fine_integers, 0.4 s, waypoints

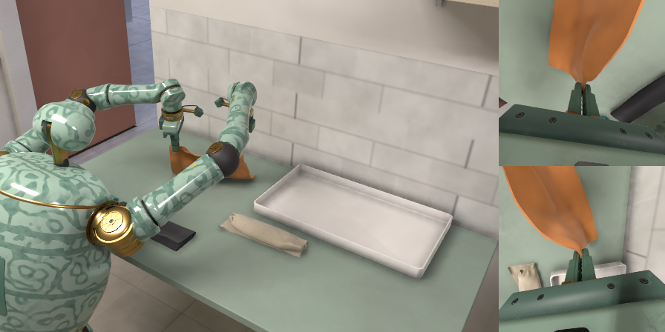R 716 -206 188, 24 20 -95, 94 20 28, 3. L 610 -18 158, 12 6 -99, -87 -48 -13, 4. Base. Camera -521 -1063 972, 72 48 -50, 56 -83 2
71561,-20632,18826,18906,23776,4770,326,60979,-1849,15839,-26039,15377,-1051,446,0,0,0

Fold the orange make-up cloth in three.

69774,-19010,22259,19086,23779,5043,359,61945,1410,20629,-24795,16938,-1296,413,19,-31,-1
